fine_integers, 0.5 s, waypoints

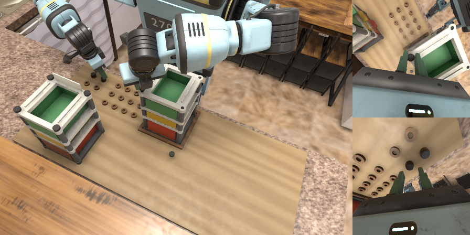R 305 -227 59, -18 10 -98, -48 -87 0, 36. L 433 55 266, -25 -24 -94, -71 70 2, 18. Base. Camera 851 343 845, -52 -21 -83, -44 90 5
30498,-22741,5872,-29806,7711,3104,3564,43265,5507,26637,10907,-25862,1726,1775,0,0,0

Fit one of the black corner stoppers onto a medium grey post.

30499,-22765,5859,-29804,7710,3107,3564,43287,5287,25512,10929,-25843,1617,33,17,0,3
